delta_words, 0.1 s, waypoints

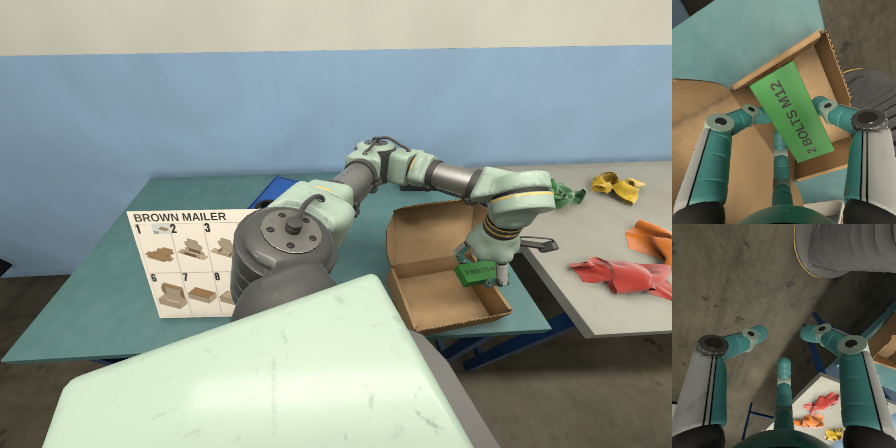R 394 300 -241, 0 100 0, -1 0 100, 44, tips 0 -30 147, 26 15 147, -26 15 147. L 342 475 287, 18 98 3, 18 0 -98, 39, tips 0 43 147, 17 -12 143, -13 -13 143. Base. Head 69 48. Camera 629, 0 74 67, 100 0 0

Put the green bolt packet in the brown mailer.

R right 0 open 1t500499500i500500500m500500500 L right 3 down 29 away 1 tipaway 0 close 15t500471491i503517497m498520495 B500500499 E499500
